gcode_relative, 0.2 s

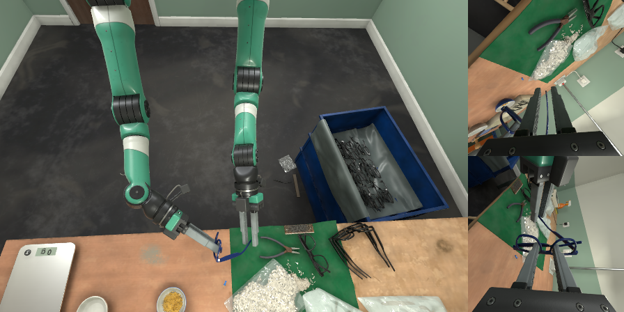R 627 -109 160, 71 64 -29, 40 -3 91, 27. L 642 -8 128, 83 -17 -54, 48 72 50, 20. Base. Camera 693 -107 806, -42 18 -89, 31 95 5

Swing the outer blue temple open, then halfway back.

T1 G91 G1 X0.0 Y0.0 Z0.0 A0.0 B0.0 C0.0 S19.4
T2 G91 G1 X-1.6 Y0.5 Z1.3
